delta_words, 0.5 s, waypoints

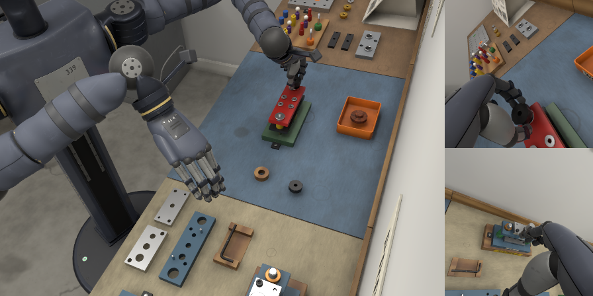R -107 603 487, 0 100 0, 68 0 -73, 96, tips 15 -12 123, 21 106 124, 4 106 125, -13 107 122, -28 104 102. L 133 801 960, 1 100 0, -49 0 -87, 34, tips 15 -23 125, 24 -71 125, 6 -71 125, -10 -40 66, -21 -39 59. Camera 915, -7 74 66, 100 10 0

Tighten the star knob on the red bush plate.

R up 1 L left 1 ccw 13 close 19t503472491i499514496m500513496r500500495l501499496
